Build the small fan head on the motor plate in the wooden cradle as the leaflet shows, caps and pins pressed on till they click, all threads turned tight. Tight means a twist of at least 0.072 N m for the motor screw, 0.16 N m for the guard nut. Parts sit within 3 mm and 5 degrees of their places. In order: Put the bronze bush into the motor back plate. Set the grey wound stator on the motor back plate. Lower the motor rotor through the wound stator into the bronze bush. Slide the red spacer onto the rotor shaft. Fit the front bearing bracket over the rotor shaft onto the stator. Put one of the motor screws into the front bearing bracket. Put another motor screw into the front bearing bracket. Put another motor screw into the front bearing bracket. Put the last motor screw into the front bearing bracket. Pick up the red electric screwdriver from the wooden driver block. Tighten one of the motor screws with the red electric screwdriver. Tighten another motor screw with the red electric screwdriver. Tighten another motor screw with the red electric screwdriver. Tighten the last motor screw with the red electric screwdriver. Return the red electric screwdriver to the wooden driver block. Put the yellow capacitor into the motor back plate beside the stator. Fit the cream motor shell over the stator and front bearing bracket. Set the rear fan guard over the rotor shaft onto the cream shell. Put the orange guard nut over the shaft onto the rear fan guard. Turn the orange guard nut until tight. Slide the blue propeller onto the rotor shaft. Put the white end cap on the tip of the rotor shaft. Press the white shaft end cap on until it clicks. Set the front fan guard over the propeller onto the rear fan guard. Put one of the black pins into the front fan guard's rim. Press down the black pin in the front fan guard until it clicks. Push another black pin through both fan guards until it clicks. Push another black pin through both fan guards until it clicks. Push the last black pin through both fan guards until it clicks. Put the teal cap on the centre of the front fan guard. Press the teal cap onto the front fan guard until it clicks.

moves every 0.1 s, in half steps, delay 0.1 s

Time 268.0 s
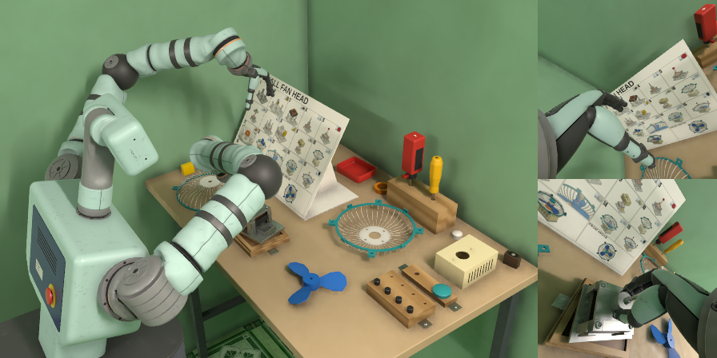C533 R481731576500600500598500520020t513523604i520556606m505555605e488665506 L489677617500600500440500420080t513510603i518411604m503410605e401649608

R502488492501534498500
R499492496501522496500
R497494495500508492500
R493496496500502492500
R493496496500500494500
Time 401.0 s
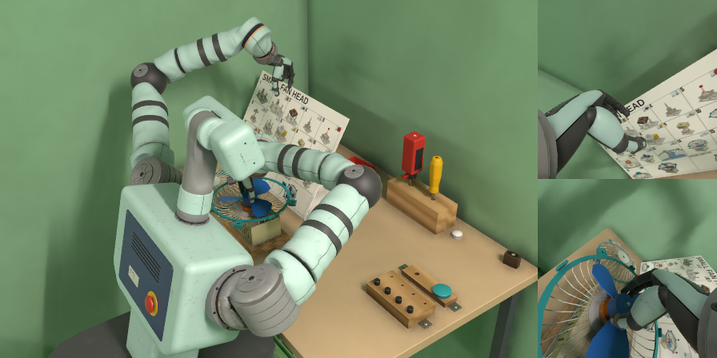C533 R480724576502600503465498594038t513514604i520563605m505566605e540672501 L505677633500600500439500421028t513489604i512432605m505463562e419656608

Ri500506500
Rt500497500m500503500
Rm500499500
Rm500499500
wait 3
R503474497
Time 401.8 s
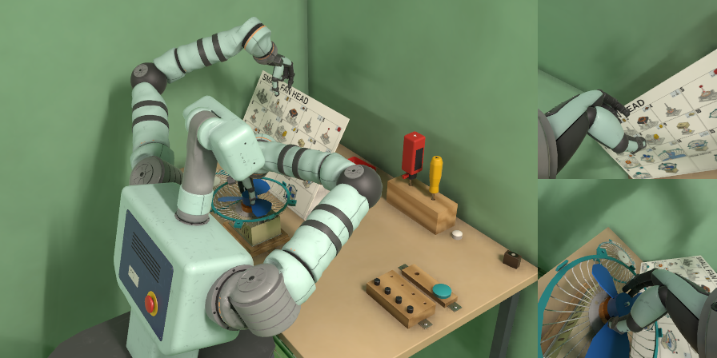C533 R480724576502600503465498594047t512510604i520569605m505569605e540672501 L505677633500600500439500421028t513489604i512432605m505463562e419656608

R509450497498502499500t500503500i500497500m500497500
R525448493498506499500t500504500i500498500m500498500
R544456492500512500500t501514498i500493499m500494499
R574466490500522500500t500503500i500498500m500499500
R599474490500532500500t501511498i500493499m500493499
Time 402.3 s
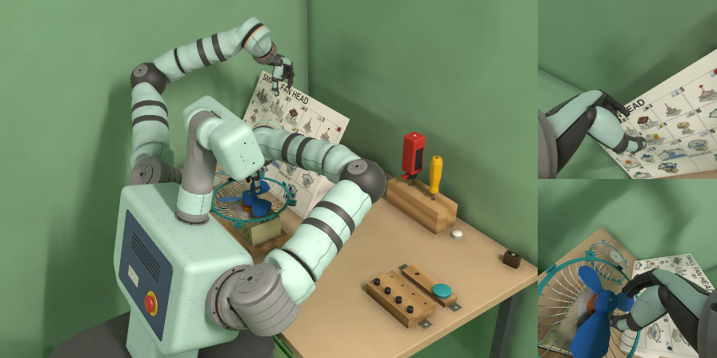C533 R487714575502600502472498596035t513517604i520564605m505565605e543666494 L505676633500600500439500421028t513489604i512432605m505463562e419656608

R612478487500536500500t500495501i500502501m500501501
R617478484500536500500i500502500
R619478485500536500500
R619476487500534500500m500501500
R619476487500534500500
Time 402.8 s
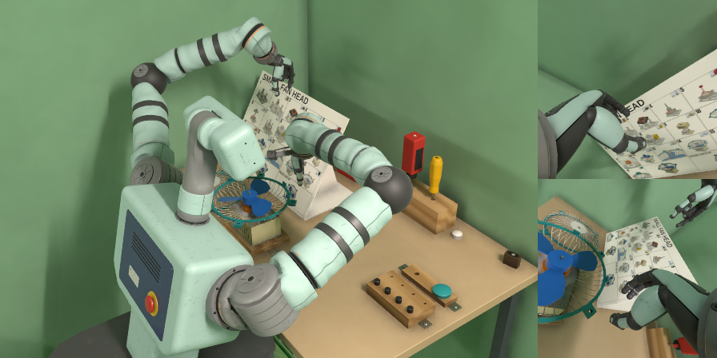C533 R516709572502600502502498600038t513515605i520565605m505565606e551663483 L505677633500600500439500421028t513489604i512432605m505463562e419656608

R619478485500536500500
R619478485500536500500
R619478487498536499500
R619478487498536499500
R619478487501536498500e501498496
